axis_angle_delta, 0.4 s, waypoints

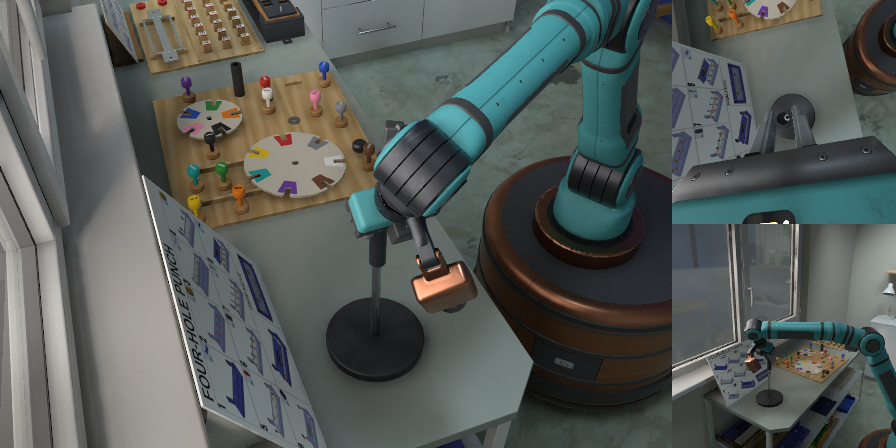R 767 330 264, 0 -50 -86, -100 0 0, 23. Camera 1050 970 956, -23 -67 -70, -94 35 -2

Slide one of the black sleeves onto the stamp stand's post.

position: 0.0 0.1 -11.1; rotation: 0.88 -0.48 -0.01 0.1; gripper: 0.0
